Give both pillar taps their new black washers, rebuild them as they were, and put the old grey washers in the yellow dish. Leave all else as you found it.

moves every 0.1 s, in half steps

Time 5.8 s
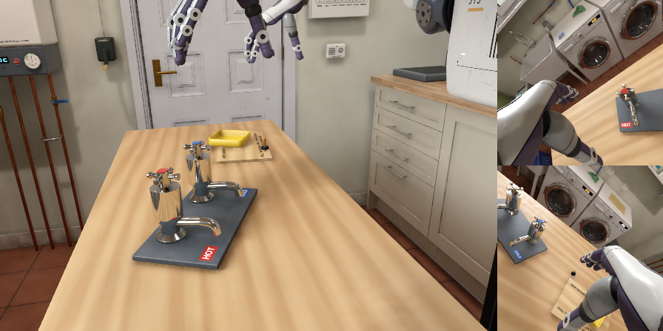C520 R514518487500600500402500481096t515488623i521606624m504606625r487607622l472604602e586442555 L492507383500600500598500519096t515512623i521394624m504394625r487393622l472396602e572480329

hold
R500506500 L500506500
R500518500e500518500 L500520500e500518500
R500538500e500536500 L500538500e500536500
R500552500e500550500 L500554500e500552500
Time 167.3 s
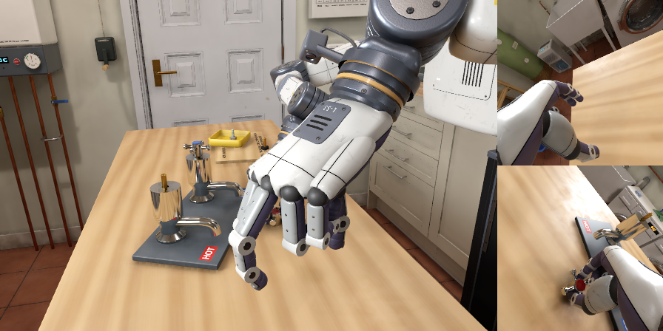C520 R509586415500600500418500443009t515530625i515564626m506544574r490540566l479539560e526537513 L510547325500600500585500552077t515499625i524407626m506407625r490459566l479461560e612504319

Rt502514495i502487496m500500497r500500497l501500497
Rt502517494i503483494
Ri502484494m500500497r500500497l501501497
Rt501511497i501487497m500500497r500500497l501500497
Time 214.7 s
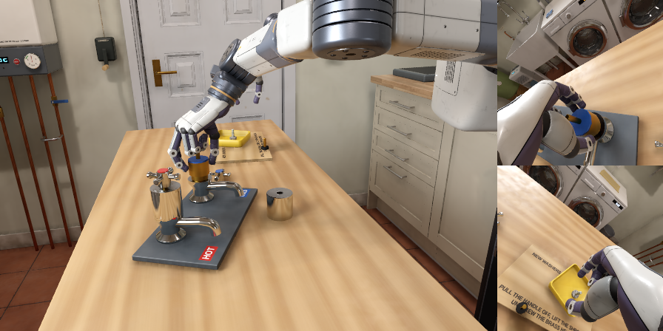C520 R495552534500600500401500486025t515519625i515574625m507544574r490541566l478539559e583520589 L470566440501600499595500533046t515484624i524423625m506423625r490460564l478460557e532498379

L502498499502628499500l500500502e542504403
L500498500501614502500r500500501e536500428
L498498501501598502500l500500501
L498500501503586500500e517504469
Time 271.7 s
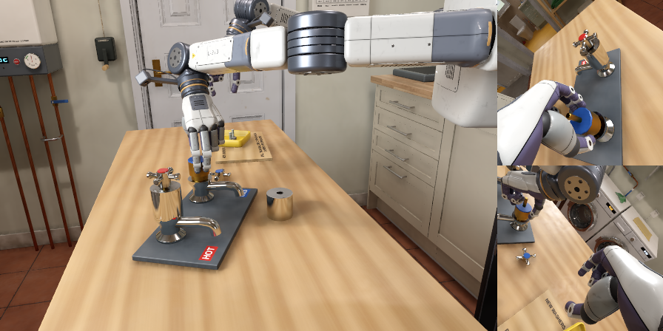C520 R481540505500600500415500448030t515515624i515577625m506544574r490540566l478539560e562508571 L471566440500600500467500594045t515484625i524423625m506423625r490460566l478461559e528508415

hold
hold
L500502500
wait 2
L500502500
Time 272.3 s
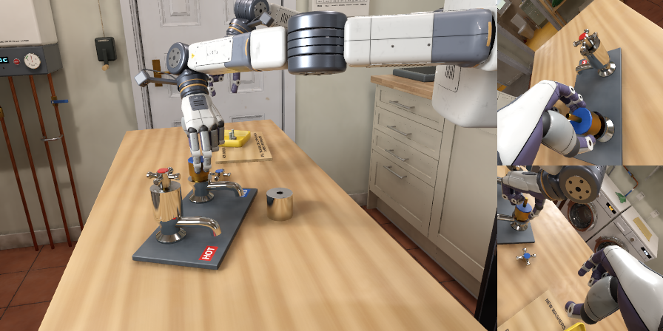C520 R481540505500600500415500448030t515515624i515577625m506544574r490540566l478539560e562508571 L471566440500600500467500594045t515484625i524423625m506423625r490460566l478461559e528508415

hold
hold
hold
L500500500500502500500t500495500i500505500m500505500
hold
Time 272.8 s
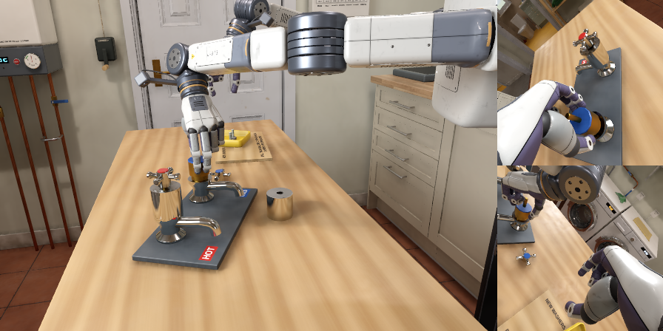C520 R481540505500600500415500448030t515515624i515577625m506544574r490540566l478539560e562508571 L471566440500600500468500595043t515483625i524424626m506424625r490460566l478461559e528509415

L500500500500506500500t500495500i500505500m500505500
L500500500500512500500t499500500i500501500
L500500500500534500500t500492499i499504499m500504499r500500499
L500500500500560500500t501484496i499508498m500507497r500500497l501500498
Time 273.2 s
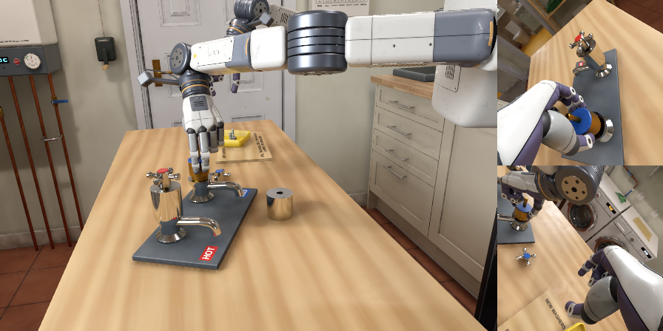C520 R481540505500600500415500448030t515515624i515577625m506544574r490540566l478539560e562508571 L471566439500600500477500597037t516480625i524427626m506428626r490460566l478461559e527508413

L500500500500588500500t501477494i499511497m500510496
L500498500501606502500t500479495r500500497l501500497e504462409
L500498500501618502500t500479495i499511498m500511497r500500497
L502498499500618500500r500500497l500500498e518464398
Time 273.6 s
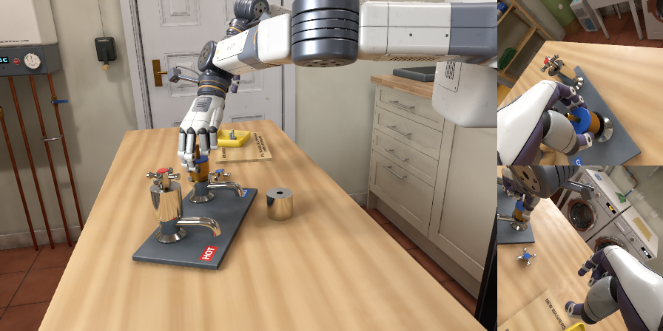C520 R481540505500600500415500448030t515515624i515577625m506544574r490540566l478539560e562508571 L471567440500600500541500591034t516478624i524429625m506429625r490460562l479460556e528502396

L500498500500620500500r500500497l500500498
L500498500500620500500e530480397
L500498500500620500500r500499497l500499498
L502498499500614500500
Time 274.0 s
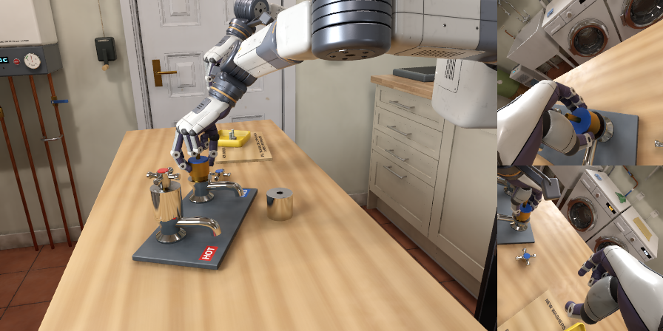C520 R481540505500600500415500448030t515515624i515577625m506544574r490540566l478539560e562508571 L471567440500600499594500535034t516478624i524429625m506429625r490460559l479460554e533498377

L500498500501590502500e531504429
L500498500503562500500r500499498l500499498
L500498500502542499500
L500498500502538499500
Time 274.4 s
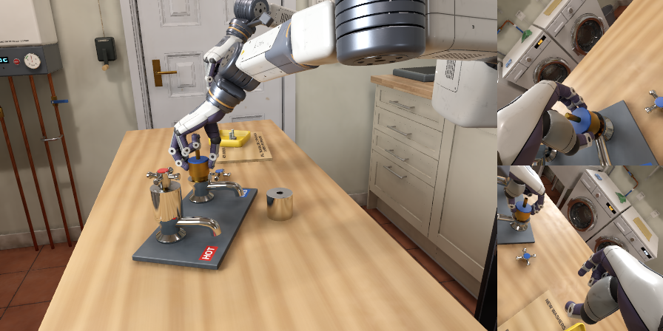C520 R481540505500600500415500448030t515515624i515577625m506544574r490540566l478539560e562508571 L471567439500600500599500486034t516478624i524429625m506429625r490459557l478459551e538499367

L500498500500536500500r499498499
L500498500501538502500e511490484
L500498500500548500500
L500498500502562499500
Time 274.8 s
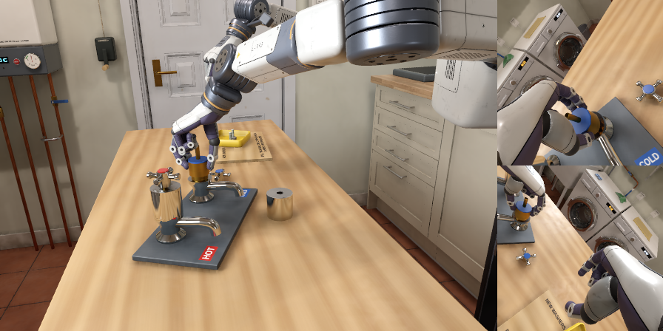C520 R481540505500600500415500448030t515515624i515577625m506544574r490540566l478539560e562508571 L471567440500600500592500460034t516478624i524429625m506429625r490457556l478458551e540498363

L500498500502572499500
L500498500500576500500
L500498500498578501500
Re498500501 L500498500500578500500e492564509
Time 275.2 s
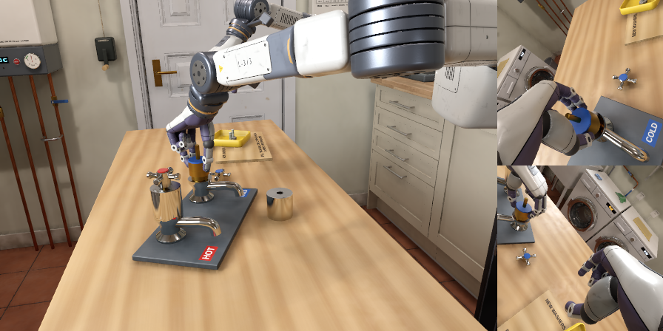C520 R481540505500600500415500448030t515515624i515577625m506544574r490540566l478539560e562508571 L471567439500600499563499422034t516478624i524429625m506429625r490457556l478458551e540503362

L500498500500584500500e487586525
L500498500500596500500e476582548
L500500500500606500500
L500500500500616500500
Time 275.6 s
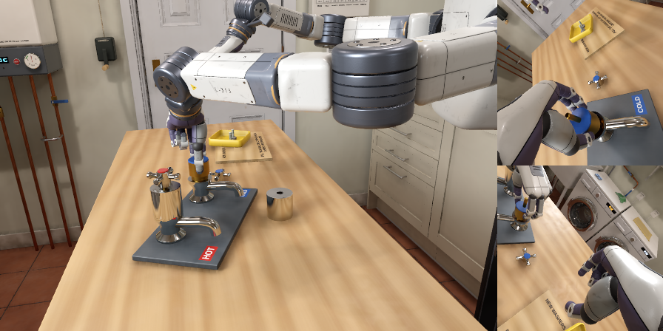C520 R481540505500600500415500448030t515515624i515577625m506544574r490540566l478539560e562509570 L471567439500600500507500400034t516478624i524429625m506429625r490457556l478458551e536518370

L500500500500614500500
L500500500500602500500e462482635
L501500502500578500500
L501498502497544500500
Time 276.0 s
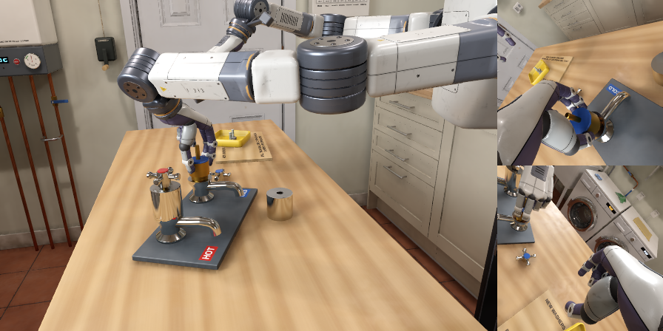C520 R481540505500600500415500448030t515515624i515577625m506544574r490540566l478539560e562508570 L471567439500600501445501417034t517478625i524429625m506429625r490457556l478458551e529516393

hold
Lt499478494
hold
hold
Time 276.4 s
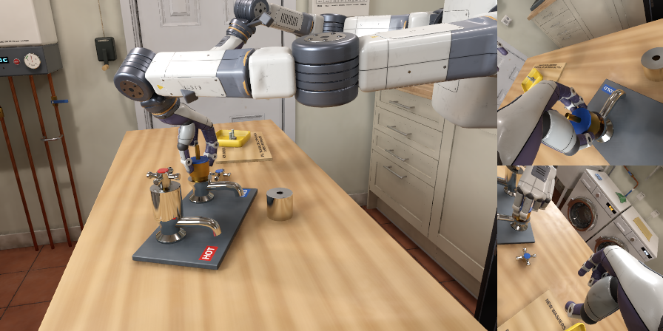C520 R481540505500600500415500448030t515515624i515577625m506544574r490540566l478539560e562508571 L471567439500600500439500421034t516478624i524429625m506429625r490457556l478458551e528516397

hold
L500498500500498500500t499487497i499506499m500506498
L500500500500492500500t500498500i500501500m500501500
L500500500500468500500t500502500i500498500m500498500
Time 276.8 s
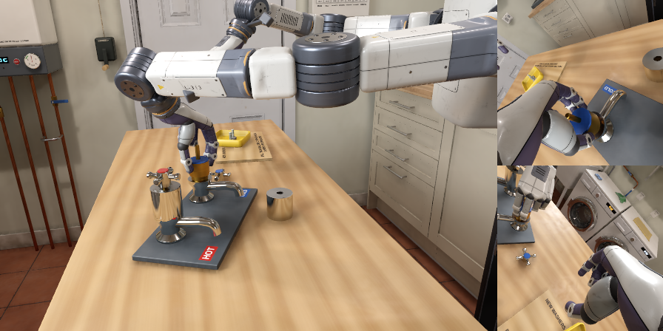C520 R481540505500600500415500448030t515515624i515577625m506544574r490540566l478539560e562508571 L471567440500600500441500419036t516480625i525428626m506428626r490457556l478458551e528516396

L500500500500440500500t500503500i500496500m500496500e520506404
L499500498500410500500t500504500i500495500m500495500r500501501l500501501
L500500497500394500500i499496500r500501502l501502503
L503500498500388500500t500501500i499498500r500502506l501502505
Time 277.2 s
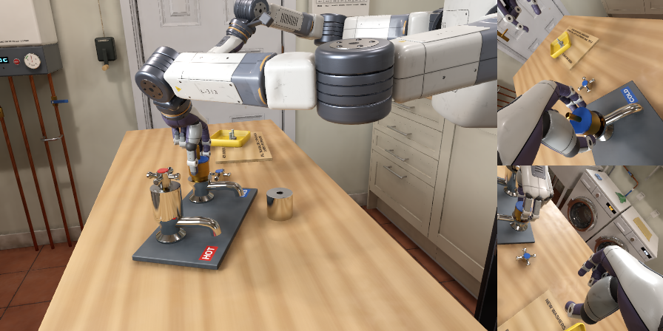C520 R481540505500600500415500448030t515515624i515577625m506544574r490540566l478539560e563508571 L471567439500600499496499400046t516484625i524423625m506423626r490458558l478460553e533517376

L503498500501394502500r500501504l500500504e543476407
L501498502501402502500l500500503
L500500500501410502500t499500500r500500502
L500502500503414500500l500500502
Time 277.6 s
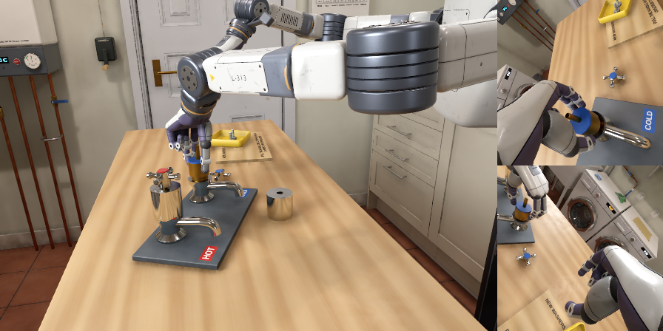C520 R481540505500600500415500448030t515515624i515577625m506544574r490540566l478539560e563508571 L471567439500600499557499418045t515484625i524423625m506423626r490459562l478460557e540512362

L500500500503416500500r500500502
L500500500502414499500r500500502l501500502
L500498503500412500500r500500502
L500500503500402500500r500500502
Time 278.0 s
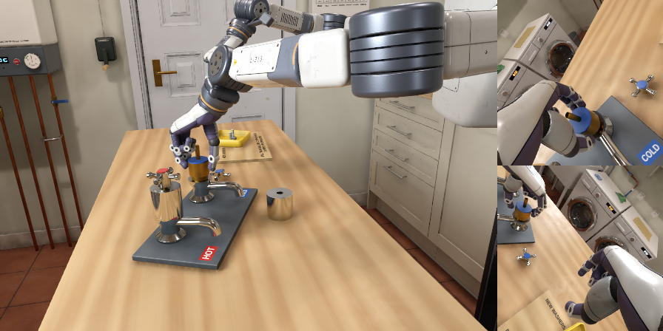C520 R481540505500600500415500448030t515515624i515577625m506544574r490540566l478539560e563508571 L471567439500600500592500461046t515484625i524423625m506423626r490459565l479460559e540508361

L498500501500392500500
L497500500500384500500
L497500500500380500500e457502585
L500502500499378498500
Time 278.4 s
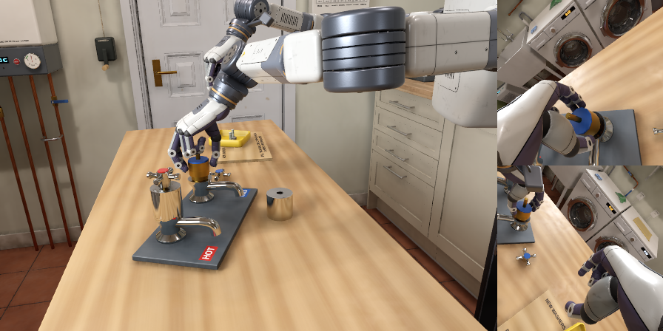C520 R481540505500600500415500448030t515515624i515577625m506544574r490540566l478539560e562508571 L471567439500600501594500535046t515484625i524423625m506423626r490459565l479460559e535508372

L500500500497378500500
L501502502499376498500e468512613
L501502502499378498500
L503502500499378496500
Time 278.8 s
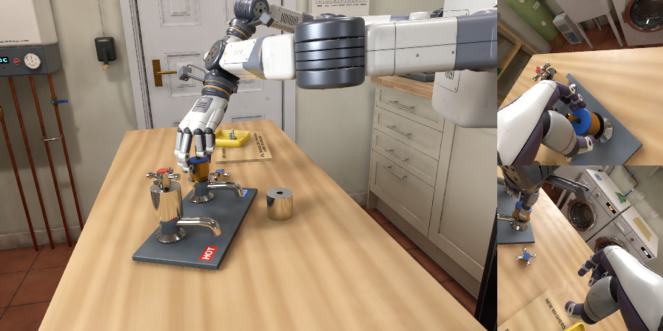C520 R481540505500600500415500448030t515515624i515577625m506544574r490540566l478539560e562508571 L470567439499600501540500592046t515484625i524423625m506423626r490459565l479460559e528510392

L503502500499380496500
L503502500499392498500
L503502500497408500500e501466590
L500498500498442501500
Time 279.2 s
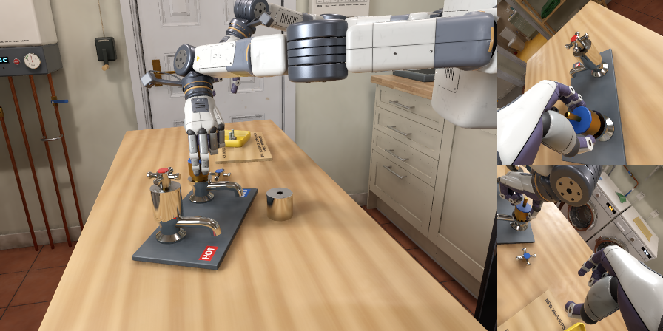C520 R481540505500600500415500448030t515515624i515577625m506544574r490540566l478539560e562508571 L471567440500600499473501596046t515484625i524423625m506423626r490459565l479460559e527511411

L497494500500472500500
hold
hold
hold
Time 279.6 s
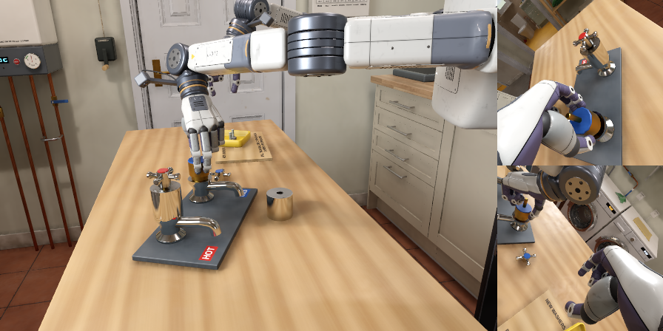C520 R481540505500600500415500448030t515515624i515577625m506544574r490540566l478539560e562508570 L471566439500600500467500594046t515484625i524423625m506423626r490459565l479460559e528509416

L500502500500502500500t500495500i500505500m500506500
L500502500500504500500
L502500499500506500500t500495500i500505500m500506500
L500500500500510500500t500499500i500501500m500500499
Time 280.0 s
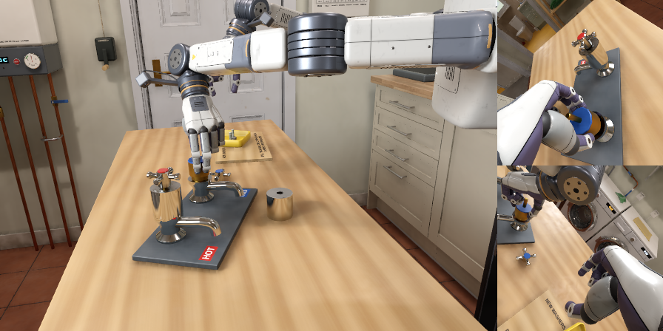C520 R481540505500600500415500448030t515515624i515577625m506544574r490540566l478539560e562508570 L471567439500600500470500595038t515481625i524427626m506428626r490459565l479460559e527509415

L500500500500532500500t500492498i500504499m500504498
L498500501501560502500t501483496i499507498m500508497r500500497l500500498e498478444
L500500500501590502500t501478494i499511497m500511497
L500498500500608500500t500486497i499508499m500508498r500500497l501500497e505462408
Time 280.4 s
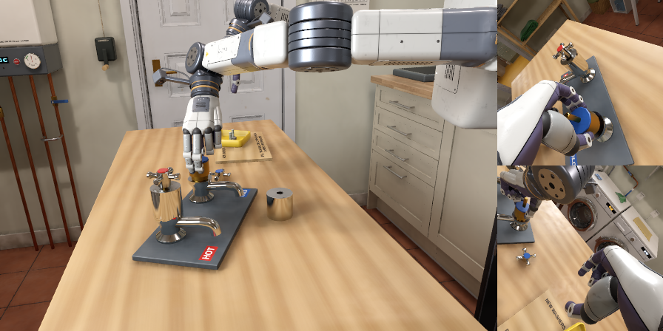C520 R481540505500600500415500448030t515515624i515577625m506544574r490540566l478539560e562508571 L471567440500600500513500599035t516478624i524428625m506428625r490459563l479460557e527506405

L500498500500616500500r500500497
L500498500500620500500l501499498e519464395
L500498500500618500500t500485497r500500497l500500498
L500498500500620500500t500486497m500507498l500500498
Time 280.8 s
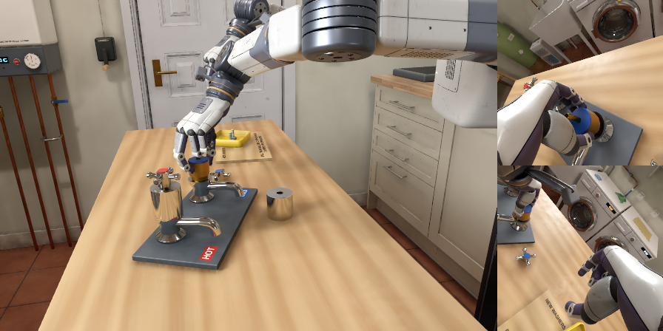C520 R481540505500600500415500448030t515515624i515577625m506544574r490540566l478539560e562508571 L471567439500600499579500561035t516479624i524428625m506428625r490460560l479460554e530500387

L500498500502620499500t500483496i499508498m500508498r500499497l500500498e535490398
L502498499502620499500t500481496i499509498m500509498l500499498
L502498499503618500500t500479495i499510498m500510497r500499498l500499498
L500498500501614502500r500499498e533502435
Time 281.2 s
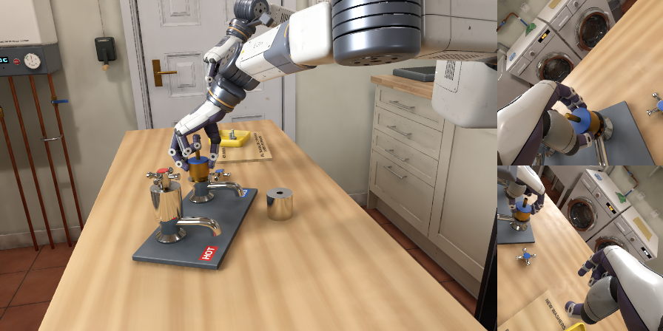C520 R481540505500600500415500448030t515515624i515577625m506544574r490540566l478539560e563508571 L471567439500600499599499486035t516478624i524428625m506428625r490459557l478459552e537499368

L500498500503602500500l500499499e526494455
L500498500502588499500r499499499l500499499
L500498500502578499500
L498498501500576500500
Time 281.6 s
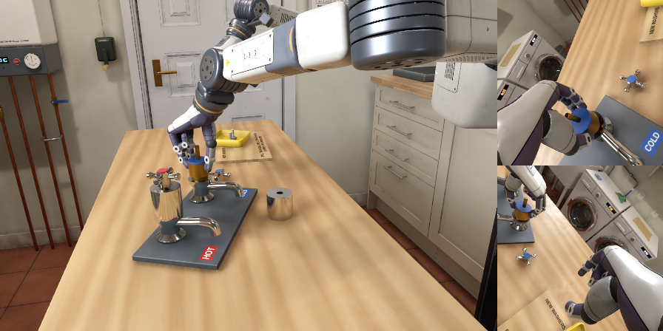C520 R481540505500600500415500448030t515515624i515577625m506544574r490540566l478539560e563508571 L471567439500600499575499433034t515478624i524428625m506428625r490458556l478458551e540500362

Re498500501 L498498501503578500500t500482495m500510497r500499500e497552500
Re498500501 L498498501502578499500t499487497i499507499m500507498e491572512
L498498501500586500500e486586528
L499498498500598500500t499486497
